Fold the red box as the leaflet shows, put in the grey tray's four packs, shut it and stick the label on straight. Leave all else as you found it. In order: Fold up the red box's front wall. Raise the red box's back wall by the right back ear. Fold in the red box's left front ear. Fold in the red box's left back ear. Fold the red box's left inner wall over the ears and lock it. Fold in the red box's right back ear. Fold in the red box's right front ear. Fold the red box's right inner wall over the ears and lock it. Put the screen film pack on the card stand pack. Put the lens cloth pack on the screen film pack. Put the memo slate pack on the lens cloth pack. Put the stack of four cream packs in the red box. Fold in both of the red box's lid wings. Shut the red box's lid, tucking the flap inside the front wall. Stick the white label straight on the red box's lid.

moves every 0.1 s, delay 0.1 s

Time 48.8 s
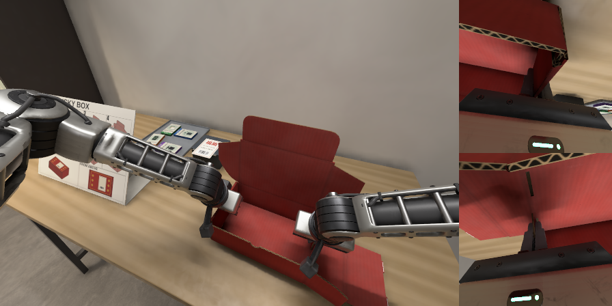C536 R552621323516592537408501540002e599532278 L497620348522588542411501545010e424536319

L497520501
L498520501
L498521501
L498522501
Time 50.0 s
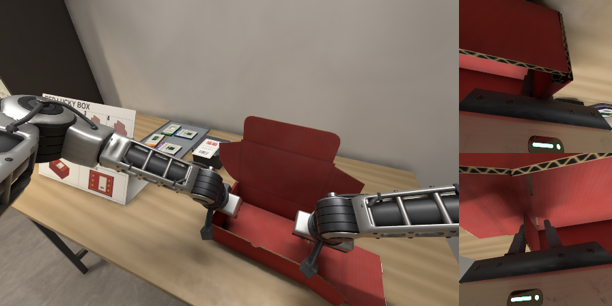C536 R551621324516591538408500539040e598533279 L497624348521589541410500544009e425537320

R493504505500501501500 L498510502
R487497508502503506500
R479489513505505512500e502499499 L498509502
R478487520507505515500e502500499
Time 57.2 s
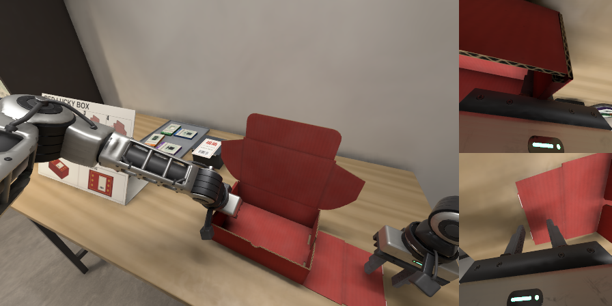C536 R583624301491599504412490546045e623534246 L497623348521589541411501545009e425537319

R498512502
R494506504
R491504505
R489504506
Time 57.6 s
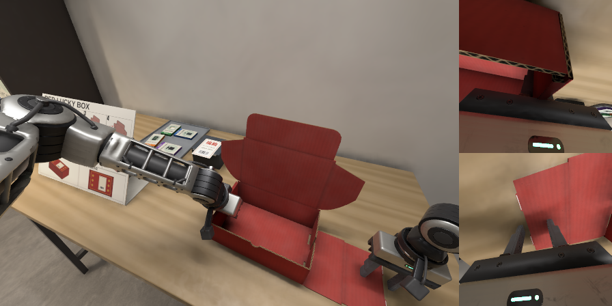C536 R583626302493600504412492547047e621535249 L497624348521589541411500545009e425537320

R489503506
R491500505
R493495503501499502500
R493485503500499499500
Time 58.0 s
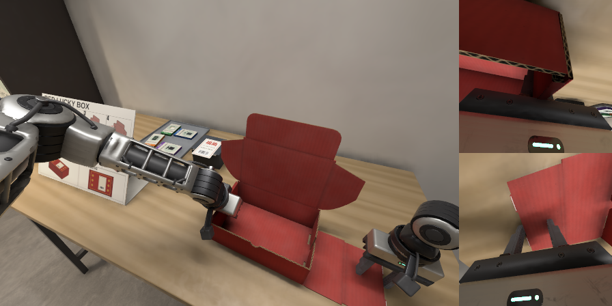C536 R581626303493600503412492546046e621535250 L497623348521589541411500545009e425537319

R492475505498500496500e496485508
R486472508497500495500e491483517
R481474510496500494500
R476478512496500493500
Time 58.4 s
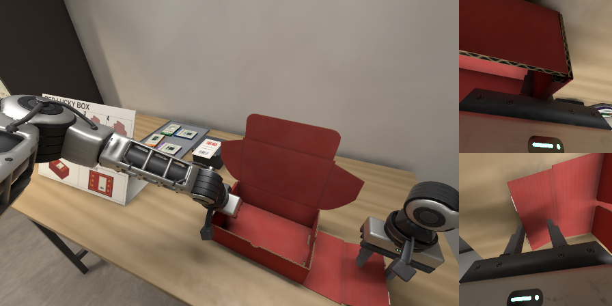C536 R579617304501600500411501546046e619531253 L497624348521589541411500545009e425537320

R472483514496500493500
R469490516496499494500
R468497516496499494500
R470505516497500494500
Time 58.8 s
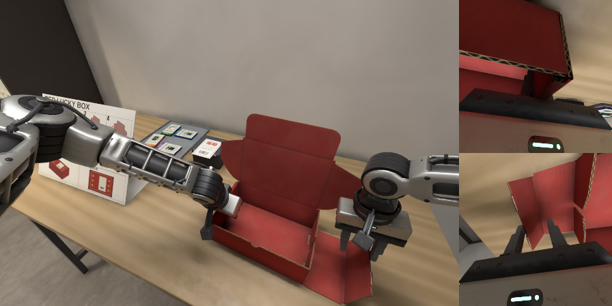C536 R567609311515598492413517545046e607526271 L497624348521589541411500545009e425537320

R473510514497500495500e470504528
R482511510498500497500e476503520
R491509505e489504509
R500498501
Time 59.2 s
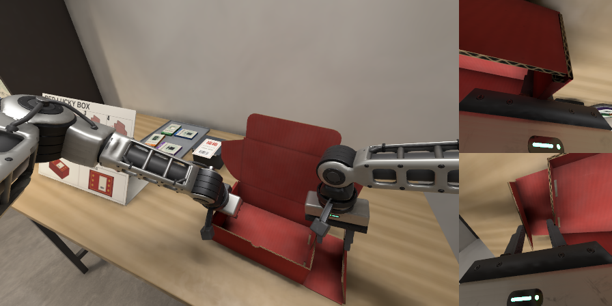C536 R558610315522597489414524545045e597526279 L498623348521589541411501545009e425537320

R508487497501500503500
R519485491503500507500
R530489484505500510500
R536495481506500511500
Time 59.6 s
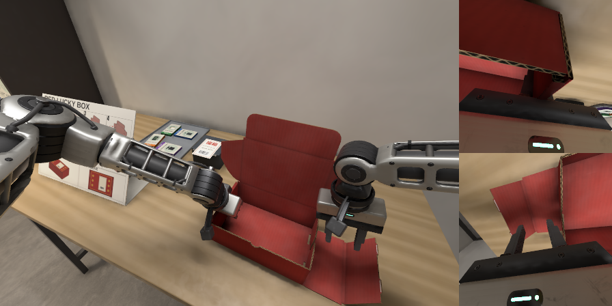C536 R566606311513599493412515546045e608525269 L497624348521589541411500545009e425537319

R537499482505500511460
R537504482505500511460e532505447
R537507481505500511473
R536507482505500510500
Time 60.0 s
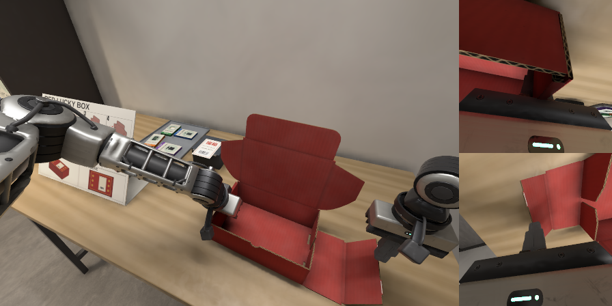C536 R582606302497600502411496546000e622527246 L497624348521589541411500545009e425537319

R533508483505500509500
R521505490503500506500
R508502497
hold
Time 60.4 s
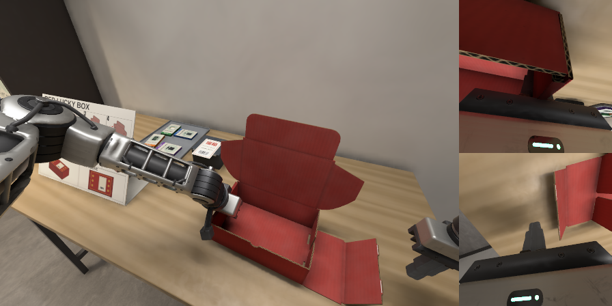C536 R591608297487599507412486545000e626530232 L497624348521589541411500545009e425537319

hold
R499518502501500502500
R497535503502500503500
R497542503502500504500
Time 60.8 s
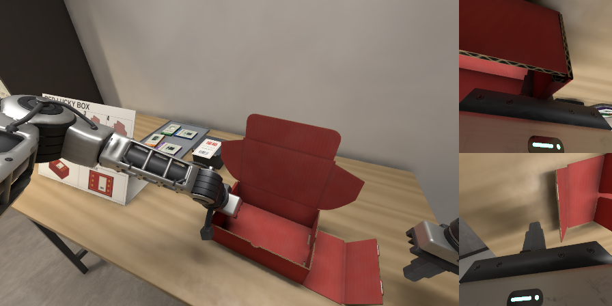C536 R591616298485599508412483545000e626533234 L497624348521589541411500545009e425537319

R495538504502500504500e497510514
R486525508502500504500
R475509513503500506500
R469498516506500512500
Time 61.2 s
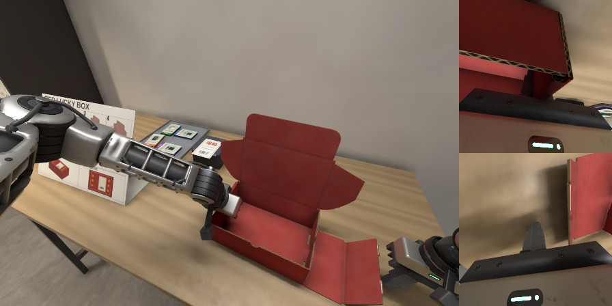C536 R584626301478597511414475544000e625536240 L497624348521589541411500545009e425537319

R469492517509500517500
R474485515507501514500
R480479512504500508500
R483475510502500504500
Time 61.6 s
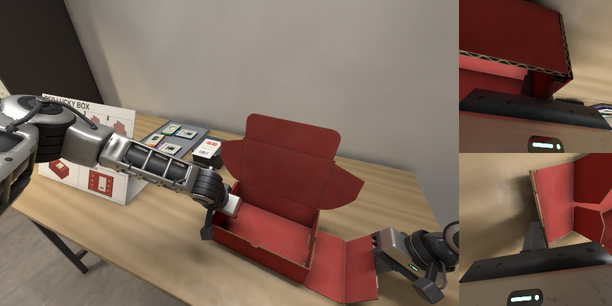C536 R573620307461590520420456541000e625538240 L497624348521589541411500545009e425537319

R484474509501500502519
R484477509502500503500
R484482509504500507540e500495501
R483490510505500510528
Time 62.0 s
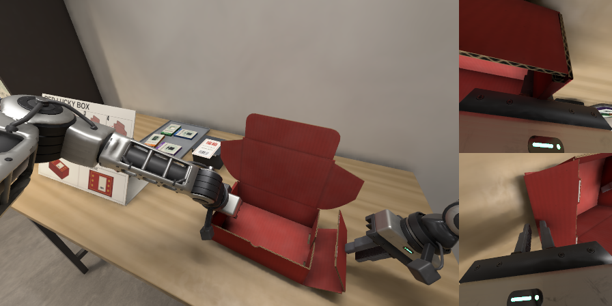C536 R566610310455586523423449539045e625535240 L497624348521589541411500545009e425537319

R481497511505500511505
R478501512
R475501514500500500500
R472499515497500491500
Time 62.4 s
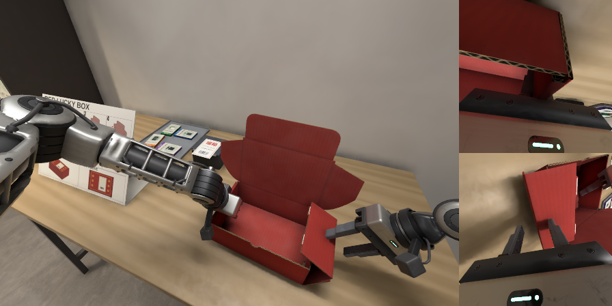C536 R557609315448581527428441537050e623537245 L497624348521589541411500545009e425537320

R472499515495500482500
R475501514496501477500
R481503512499502474500e463475550
R491507508501503473500e462478543
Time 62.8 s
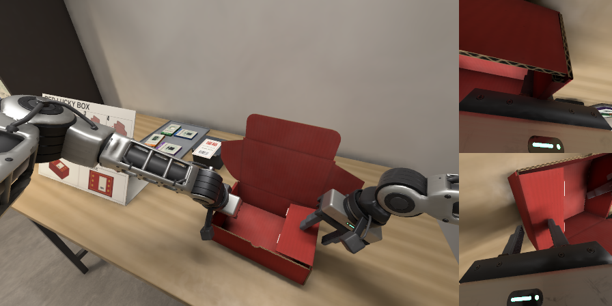C536 R546609321475594524414468540050e611528266 L497624348521589541411500545009e425537319

R498511505503504473494
R503515503506505475500
R505517502509505479491
R505520502511504485500
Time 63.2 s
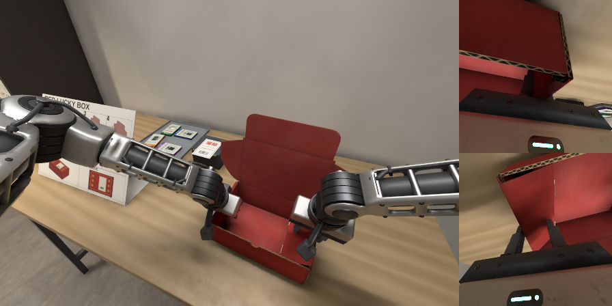C536 R547614322513594533410497544040e596525280 L497624348521589541411500545009e425537320

R504520502511502490490
R504516500
R503514498502500500490e503513499
R506512497500500500490e507515496
